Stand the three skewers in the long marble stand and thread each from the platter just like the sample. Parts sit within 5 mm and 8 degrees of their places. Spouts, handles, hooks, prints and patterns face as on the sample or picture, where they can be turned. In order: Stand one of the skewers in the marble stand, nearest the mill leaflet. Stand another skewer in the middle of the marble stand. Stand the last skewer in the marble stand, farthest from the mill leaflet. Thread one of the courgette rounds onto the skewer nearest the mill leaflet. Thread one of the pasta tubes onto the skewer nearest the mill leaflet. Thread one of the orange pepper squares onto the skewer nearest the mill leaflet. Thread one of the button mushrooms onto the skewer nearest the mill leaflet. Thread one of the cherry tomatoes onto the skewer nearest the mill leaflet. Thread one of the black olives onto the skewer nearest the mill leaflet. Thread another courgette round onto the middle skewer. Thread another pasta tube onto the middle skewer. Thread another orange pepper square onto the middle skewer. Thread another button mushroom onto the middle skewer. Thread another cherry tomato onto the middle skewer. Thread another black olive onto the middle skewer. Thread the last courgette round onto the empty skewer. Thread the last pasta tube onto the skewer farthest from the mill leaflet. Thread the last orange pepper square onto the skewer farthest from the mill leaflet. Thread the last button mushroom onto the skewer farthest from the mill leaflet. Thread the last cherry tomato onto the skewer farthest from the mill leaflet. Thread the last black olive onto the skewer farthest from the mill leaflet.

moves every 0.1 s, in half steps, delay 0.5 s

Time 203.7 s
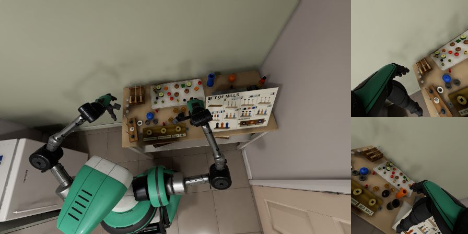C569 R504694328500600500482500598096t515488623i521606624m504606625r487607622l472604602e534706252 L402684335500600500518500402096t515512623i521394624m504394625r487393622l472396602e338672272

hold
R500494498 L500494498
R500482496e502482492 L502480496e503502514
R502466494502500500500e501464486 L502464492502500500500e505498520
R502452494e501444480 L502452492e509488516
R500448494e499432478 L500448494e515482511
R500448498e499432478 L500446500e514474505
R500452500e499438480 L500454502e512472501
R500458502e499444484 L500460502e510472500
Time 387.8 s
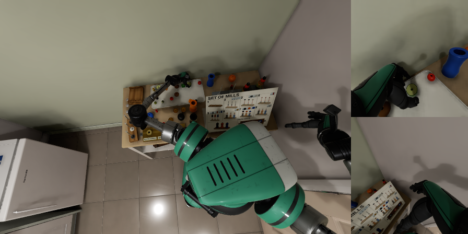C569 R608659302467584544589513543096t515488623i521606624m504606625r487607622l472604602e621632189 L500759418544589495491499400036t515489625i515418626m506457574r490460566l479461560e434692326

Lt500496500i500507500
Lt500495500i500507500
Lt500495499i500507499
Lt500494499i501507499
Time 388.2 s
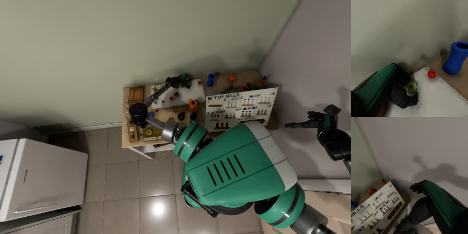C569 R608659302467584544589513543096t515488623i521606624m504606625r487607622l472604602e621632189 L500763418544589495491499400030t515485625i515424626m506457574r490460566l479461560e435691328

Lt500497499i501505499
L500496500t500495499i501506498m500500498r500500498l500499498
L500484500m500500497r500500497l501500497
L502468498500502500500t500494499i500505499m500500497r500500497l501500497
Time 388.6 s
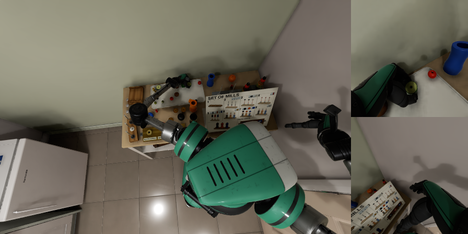C569 R608659302467584544589513543096t515488623i521606624m504606625r487607622l472604602e621632189 L500763418545589496492500400021t515481625i515431626m506457574r490460566l479461560e434691328

L514444489500508502500m500500497r500500497l500500498
L529426481500516504500
L549422470500526508500m500500497r500499498l500499498
L566430465498534508500
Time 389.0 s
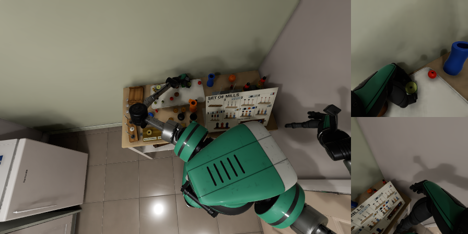C569 R608659302467584544589513543096t515488623i521606624m504606625r487607622l472604602e621632189 L500763418544589496492500400020t515480624i516433625m506457573r490460565l478461558e434691328

L581438466498536508500
L589444470498538508500
L595450476498538506500
L599454479498538502500
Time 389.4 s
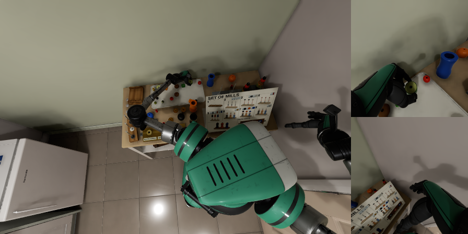C569 R608659302467584544589513543096t515488623i521606624m504606625r487607622l472604602e621632189 L504750415542590493484500401019t515479624i515433625m506457570r490460561l478461556e433691325

L599458481496538500500
L599462481496538500500
L597462484498536498500
L595462482498536496500e560468553
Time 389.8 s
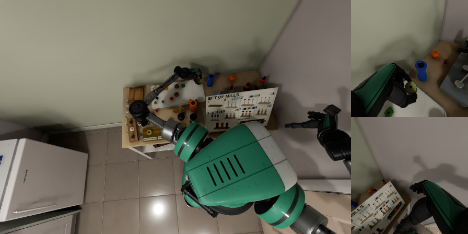C569 R608659302467584544589513543096t515488623i521606624m504606625r487607622l472604602e621632189 L521737408533593482459497409019t515479624i515433625m506457568r490459560l479460555e436689331

L589460478496538494500e562468549
L583456476496538492500e564472543
L575458475496536492500e560480533
L567452473498532492500t501495500e553482528
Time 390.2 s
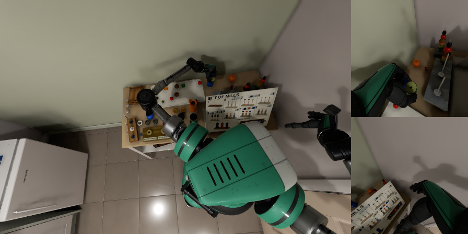C569 R608659302467584544590513543096t515488623i521606624m504606625r487607622l472604602e621632189 L542729404526592472435495424019t515479624i515433625m506457568r490459560l479460555e446683344

L549462476498526492500e541488518
L531474483498518494500
L514486491
hold
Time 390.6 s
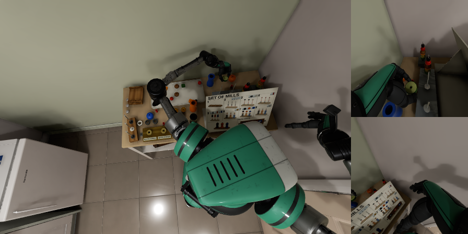C569 R608659302467584544590513543096t515488623i521606624m504606625r487607622l472604602e621631189 L560720399520590463416496445019t515479624i515433625m506457568r490459560l479460555e460677355

L498500500500500500500
hold
hold
hold
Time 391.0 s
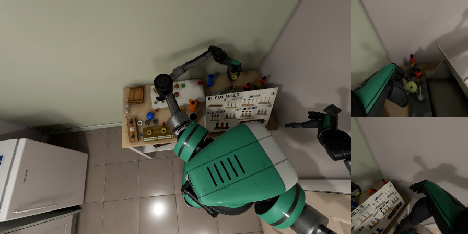C569 R608659302467584544589513543096t515488623i521606624m504606625r487607622l472604602e621631189 L570713394518589458408500460020t515479625i515433625m506457568r490459560l479460555e469674359

hold
L505502488t501491498i501509498m500499499r499499499l500500499
L513504475i501510498m500499498r499499498l500499498
L517506469t501490498m500500497r500499497
L515506471i501510498m500500497l500499498
L509510482r500499498
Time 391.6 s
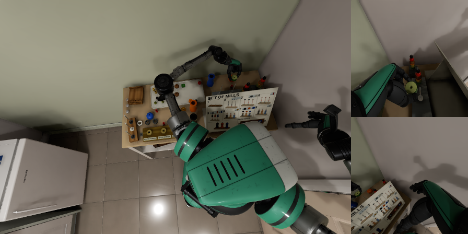C569 R608659302467584544589513543096t515488623i521606624m504606625r487607622l472604602e621631189 L570713394518589458408500461020t515479625i515433625m506457568r490459560l479460555e470674359

L504512494m500499498
L500512500
L500510502
L500510500
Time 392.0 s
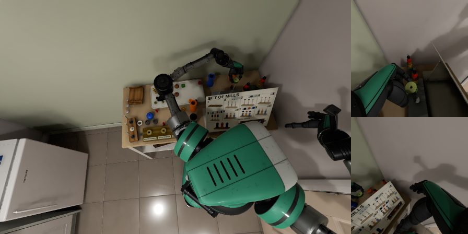C569 R608659302467584544589513543096t515488623i521606624m504606625r487607622l472604602e621631189 L573714389518589458408499461019t516479624i515434626m506456565r490458558l478459553e469674359

L500508500
L498510500
L498510500
L500508500
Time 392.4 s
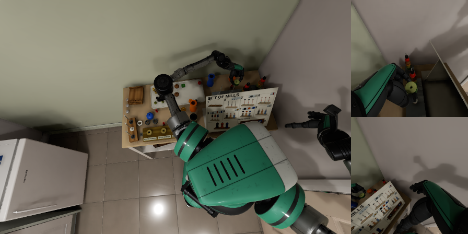C569 R608659302467584544589513543096t515488623i521606624m504606625r487607622l472604602e621631189 L573717388518589458408500461019t516479624i515434626m506455563r490457557l478459552e469675359

Lt499491498r500499499l500500499
hold
hold
L500506500
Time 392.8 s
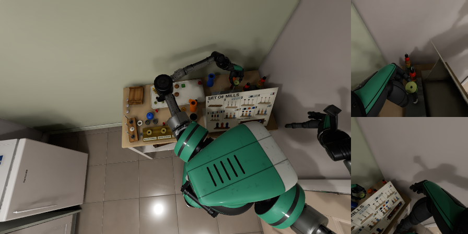C569 R608659302467584544589513543096t515488623i521606624m504606625r487607622l472604602e621631189 L573718388518589458408500460019t516479624i515434626m506455563r490457557l478459552e469676359

L500512500
L498518500
L498522500
L500526500
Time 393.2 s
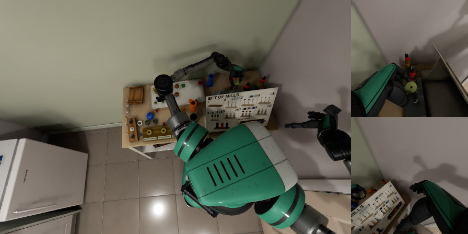C569 R608659302467584544589513543096t515488623i521606624m504606625r487607622l472604602e621631189 L573718388518589458408500460019t516479624i515434626m506455563r490457556l478458551e469676359

L500532500
L500542500e502506502
L498552500t498491499e502508502
L498556500e502514502
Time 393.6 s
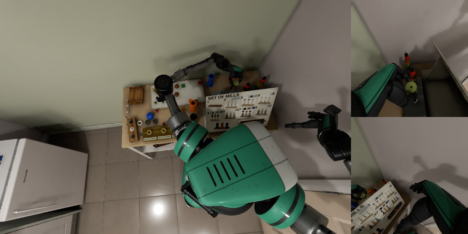C569 R608659302467584544589513543096t515488623i521606624m504606625r487607622l472604602e621631189 L573720388518589458408500460019t516479624i515434626m506455563r490457556l478459551e469676359

L500558498e506514504
L500558500
L500556500t500491499i502509498
L500552500t501497500i500503500
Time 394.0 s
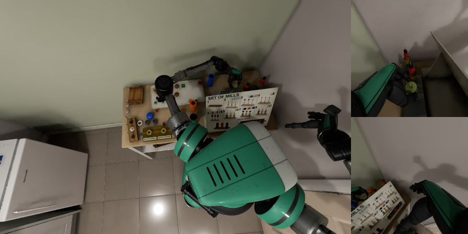C569 R608659302467584544589513543096t515488623i521606624m504606625r487607622l472604602e621632189 L573727388518589458408500461019t516479624i515434626m506455563r490457556l478459551e469678360

L500548498t501498500i500502500m500500501r500501501l501500501
L500540500t500500501i499498502m500501512r500503510l501502509
L498528500t500498501i500500502
L498514500t500497501i500501501
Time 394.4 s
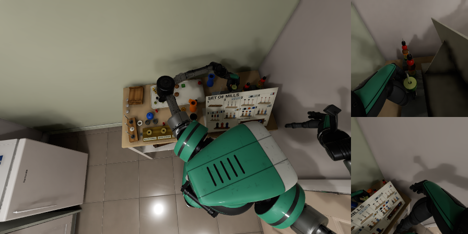C569 R608659302467584544589513543096t515488623i521606624m504606625r487607622l472604602e621631189 L573739388517589458408499461008t514471623i516442624m506455563r490457556l478459551e470680360

Lt500495500i501505500
Lt500495500i501506500
Lt500499500i500504500
Li500502499
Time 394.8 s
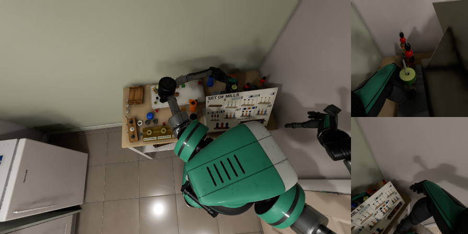C569 R608659302467584544589513543096t515488623i521606624m504606625r487607622l472604602e621631189 L573749388517589458408499461005t515469624i516442625m506457569r490459562l479460556e471684361

Lt500501499i500497499
Lt500503500i499492500
Lt500504500i498487500
Li499492499
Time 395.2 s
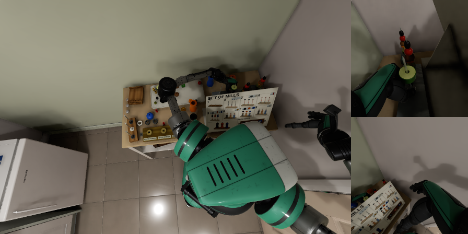C569 R608659302467584544589513543096t515488623i521606624m504606625r487607622l472604602e621631189 L573750388517589458408499461001t515466625i516445627m506456574r490460566l479461560e472685361

hold
hold
hold
hold
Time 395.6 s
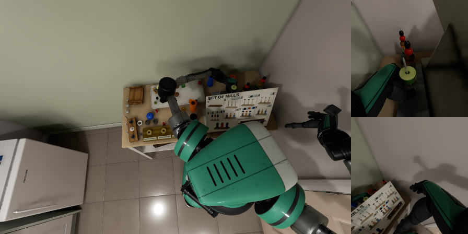C569 R608659302467584544589513543096t515488623i521606624m504606625r487607622l472604602e621631189 L573750388517589458408499461004t515468624i516441626m506456574r490460566l479461560e472685361

hold
L498500504
L495498514
L489492525
L486482535
L485464533
L491440518
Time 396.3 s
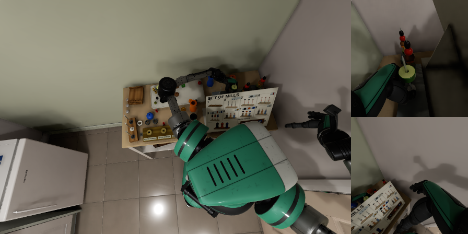C569 R608659302467584544589513543096t515488623i521606624m504606625r487607622l472604602e621631189 L573750388517589458408499461010t515471625i515436625m506456575r490460566l479461560e472685361

L496420506
L498414500
L502424492e494470496
L507448478e494476496
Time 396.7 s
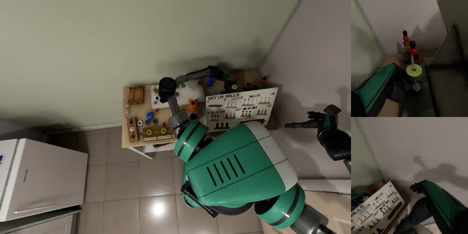C569 R608659302467584544589513543096t515488623i521606624m504606625r487607622l472604602e621631189 L571748393517589458408499461010t515471625i515436625m506456575r490460566l479461560e472685361

L513470467
L515490467
L511496475
L505500486
